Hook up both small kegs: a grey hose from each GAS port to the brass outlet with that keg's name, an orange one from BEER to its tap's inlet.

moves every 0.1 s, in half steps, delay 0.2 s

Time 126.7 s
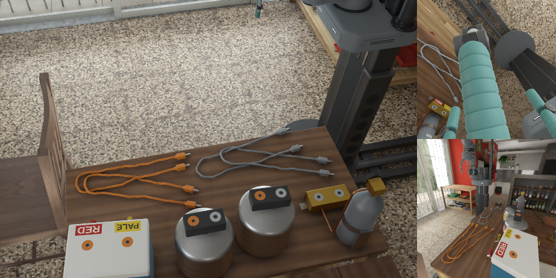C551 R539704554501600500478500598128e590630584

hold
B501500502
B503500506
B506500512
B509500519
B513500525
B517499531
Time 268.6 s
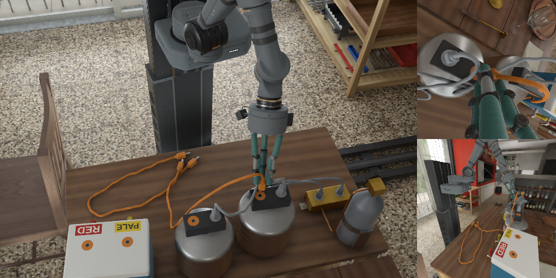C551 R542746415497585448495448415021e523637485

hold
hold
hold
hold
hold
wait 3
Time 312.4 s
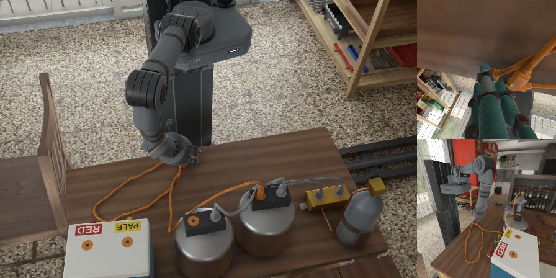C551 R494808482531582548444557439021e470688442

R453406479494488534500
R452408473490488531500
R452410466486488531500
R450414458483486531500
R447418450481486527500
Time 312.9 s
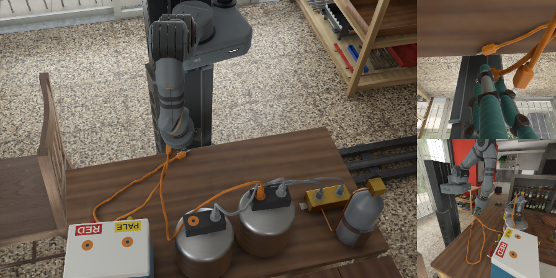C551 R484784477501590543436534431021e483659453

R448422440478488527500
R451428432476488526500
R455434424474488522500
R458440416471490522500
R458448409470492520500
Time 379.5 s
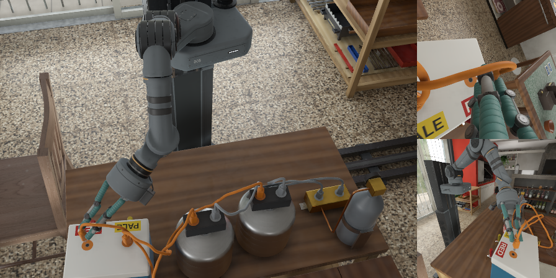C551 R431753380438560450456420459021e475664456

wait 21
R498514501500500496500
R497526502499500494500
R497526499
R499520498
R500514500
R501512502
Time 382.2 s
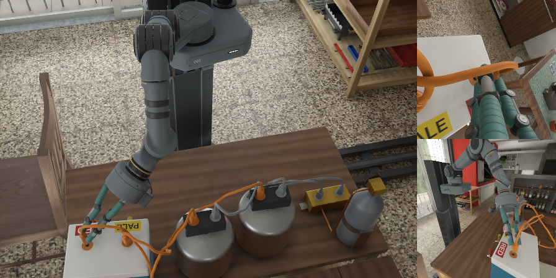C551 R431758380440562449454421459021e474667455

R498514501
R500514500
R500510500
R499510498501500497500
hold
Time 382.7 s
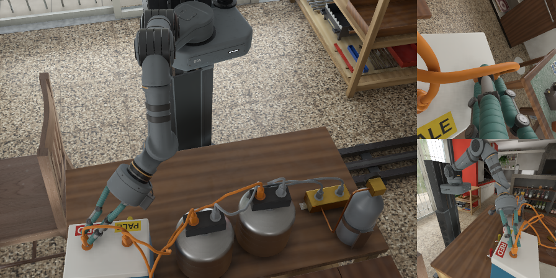C551 R431761380439561449454421460021e474669454

hold
hold
hold
R499506498502500499500
hold
hold
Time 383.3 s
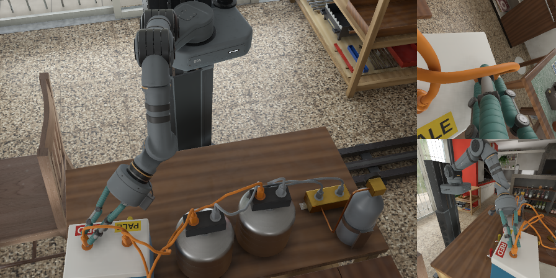C551 R431761380440561449454421460021e473669454

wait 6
R501506502508500490500
R502504503515500482500
R502504503517500481500
R502502503515500482500
R501502502514500485500
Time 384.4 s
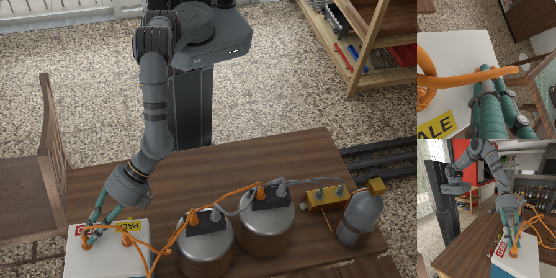C551 R431761380443568453449426456021e472667454

R501502502514500485500
R501502502514502485500
R499502503513500483500
R499502503513500483500
R499504503512500486500
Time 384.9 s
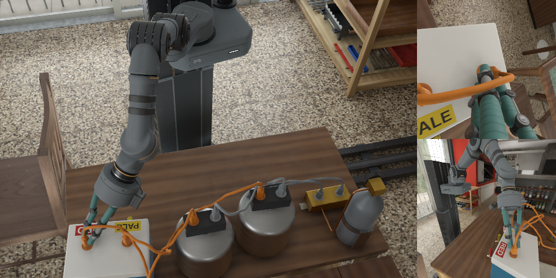C551 R431761380455581463439441447021e470663453

R501504502509500492500
hold
hold
hold
hold
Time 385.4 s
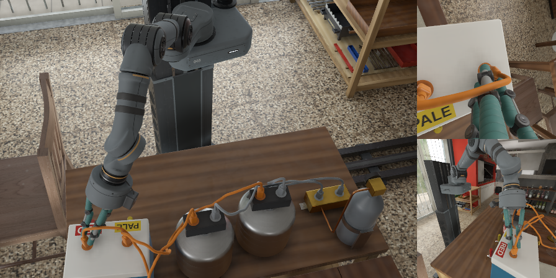C551 R431760380463587469434452443021e468665452

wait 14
R498514501
R496524498502500496500
R494528497
R494534497504502495500
R495534496
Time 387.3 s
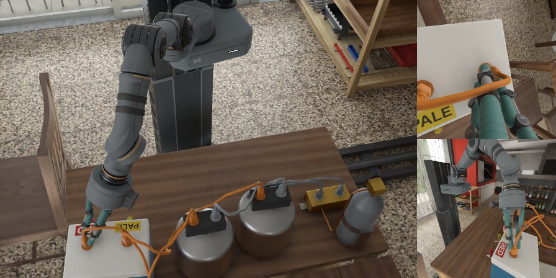C551 R431761380463588469434452443021e467666452

R495532496
hold
R496526498
R497516499502500499500
R500506500501500502500
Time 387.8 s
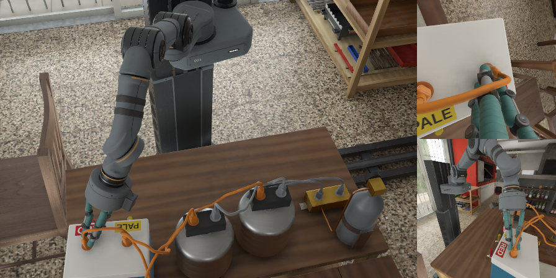C551 R431762380464588470433453443021e467667451

R501500502
R501494502499500503500
hold
hold
hold
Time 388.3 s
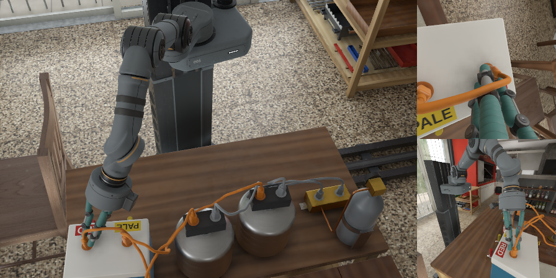C551 R431762380463588469433452443021e467666452

hold
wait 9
R500496500500500500513
R498500501
R498502501500502500500
hold
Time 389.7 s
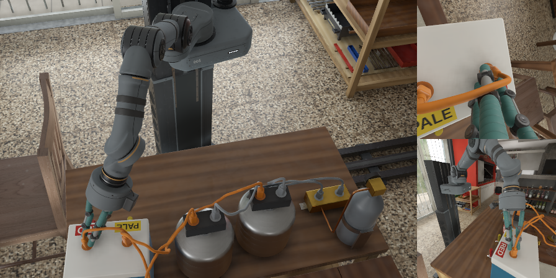C551 R431762380463588469433452443023e467666452

hold
hold
hold
hold
hold
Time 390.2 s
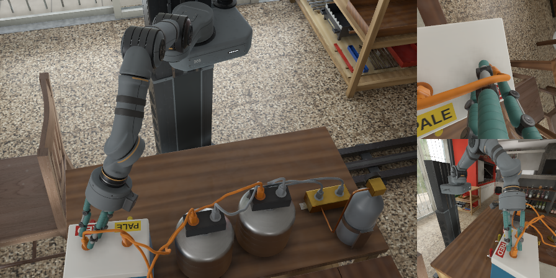C551 R431762380463588470433452443034e467666452

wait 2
R512474509
R523448519
R530430531503500494500
R527426542507500489500
R521430555511500487500
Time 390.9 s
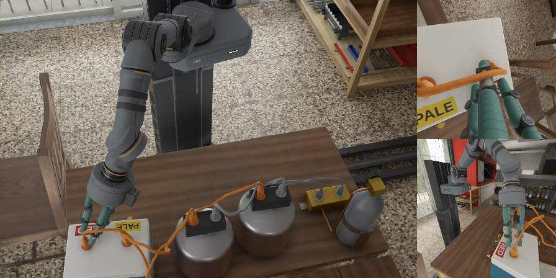C551 R433757382463588470433452443034e469661454

R515438565513500487500
R509444574512500486500
R501450581511500487500
R492456586511500487500
R491462587512500486500
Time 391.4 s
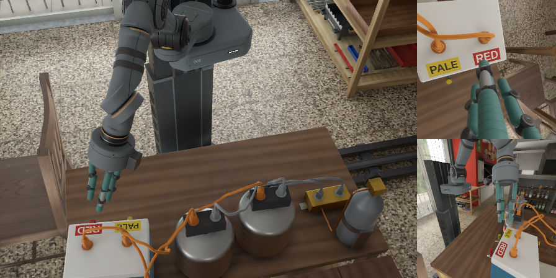C551 R438739396473593477429464440034e468647467

R486464587512500486500
R483466586513500487536
R481464586513500487500
R480462584512500486500
R479458582512500486500
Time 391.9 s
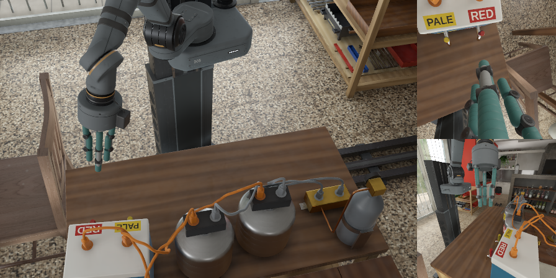C551 R435728419484598485425478437035e463638484

R479456579513500487500
R483462566512500488500
R490474550512500488500
R496488528508500490500
hold
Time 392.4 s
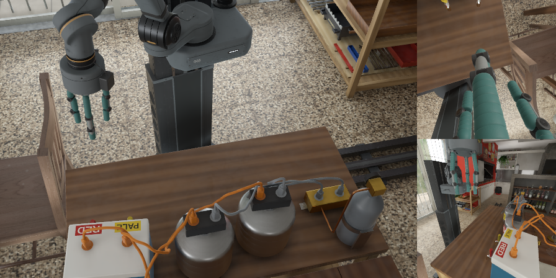C551 R430717439495600495424493435070e458634496

hold
hold
hold
hold
hold
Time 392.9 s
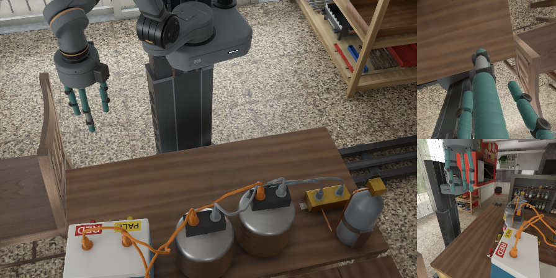C551 R429716443499600498424498435070e456635497

hold
hold
hold
hold
hold
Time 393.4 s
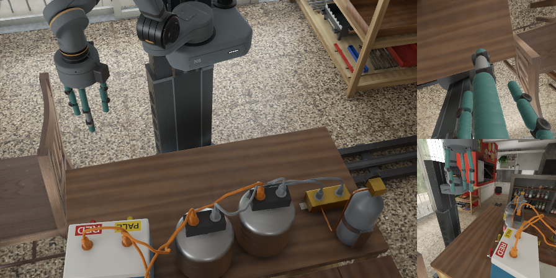C551 R429716443499600498424498435070e456635496

hold
hold
hold
hold
hold
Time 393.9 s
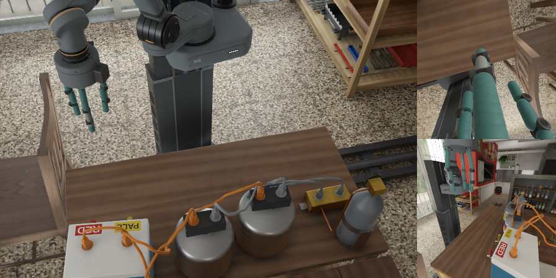C551 R429716443499600498424498435070e456635496

done
